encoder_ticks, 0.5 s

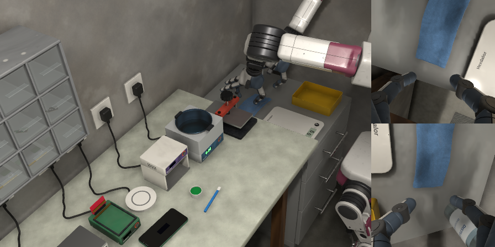R joints 122 5 43 92 -104 -42 88, 647 -30 111, 36 2 -93, 92 15 36, 50, tips 0 -35 145, 23 103 129, 0 33 147, -23 103 129. L joints 120 20 47 90 -91 -43 80, 659 113 113, 22 -7 -97, -97 -16 -21, 50, tips 0 35 145, 23 -103 129, 0 -33 147, -23 -103 129. Torso joints 113. Camera -82 1340 1216, 50 -57 -65, -80 -60 -9
3436,2103,2535,3093,863,1572,3052,50,0,-35,145,23,103,129,0,33,147,-23,103,129,3408,2272,2583,3071,1011,1562,2958,50,0,35,145,23,-103,129,0,-33,147,-23,-103,129,113

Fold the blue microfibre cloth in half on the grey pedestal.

3437,2103,2536,3095,862,1572,3054,50,0,-35,145,23,103,129,0,33,147,-23,103,129,3444,2290,2579,3120,1009,1553,3011,50,0,36,145,23,-103,129,0,-33,147,-23,-103,129,113
